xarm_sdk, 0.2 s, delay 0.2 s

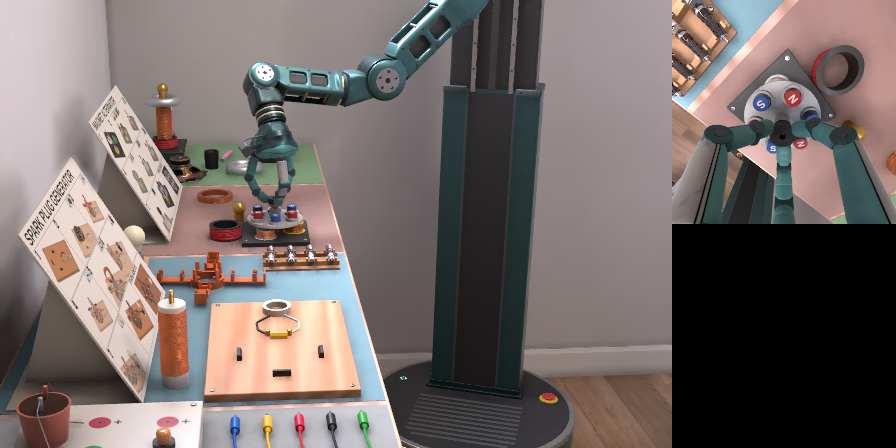R 411 -381 885, 0 0 -100, -75 -66 1, 23, tips 0 -22 151, 16 9 150, -17 10 150. Base. Camera 2236 277 1470, -91 -26 -31, -28 96 1
arm.set_servo_cartesian([411.1, -380.6, 885.2, 179.7, -0.1, -49.0])
arm.set_gripper_position(135)
arm.move_thumb(0.0, -21.9, 150.9)
arm.move_index(16.3, 9.4, 150.1)
arm.move_middle(-16.8, 9.7, 149.9)
base.move(0.0, 0.0, 0.0)

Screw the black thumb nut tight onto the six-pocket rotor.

arm.set_servo_cartesian([411.4, -379.4, 885.0, 180.1, 0.0, -101.5])
arm.set_gripper_position(48)
arm.move_thumb(0.0, -4.0, 141.9)
arm.move_index(-5.8, -3.6, 136.2)
arm.move_middle(5.3, -3.3, 136.0)
